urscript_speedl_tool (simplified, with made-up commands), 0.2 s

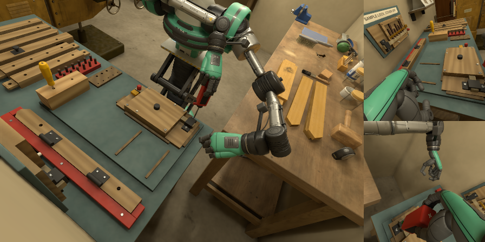R 204 469 556, -2 100 -1, -5 -1 -100, 36, tips 14 21 124, 23 71 125, 6 73 125, -10 43 56, -22 41 51. L 216 526 341, -4 93 36, 100 3 3, 12, tips 18 -28 107, 18 -66 108, 7 -44 74, -10 -40 66, -21 -39 59. Base. Camera 1515, 16 77 62, 98 -21 0

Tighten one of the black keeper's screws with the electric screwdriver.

right: speedl(in_tool([-0.010, 0.003, 0.013, 0.00, 0.00, 0.00]), a=5)
right: rq_move(199)
right: set_thumb([0.000, 0.000, 0.000])
right: set_index([0.000, 0.000, 0.000])
right: set_middle([0.000, 0.000, 0.000])
right: set_ring([0.000, 0.000, 0.000])
right: set_little([0.000, 0.000, 0.000])
left: speedl(in_tool([0.000, 0.000, 0.000, 0.00, 0.00, 0.00]), a=5)
left: rq_move(223)
left: set_thumb([0.000, 0.000, 0.000])
left: set_index([0.000, 0.000, 0.000])
left: set_middle([0.000, 0.000, 0.000])
left: set_ring([0.000, 0.000, 0.000])
left: set_little([0.000, 0.000, 0.000])
set_base([0.000, 0.000, 0.00])
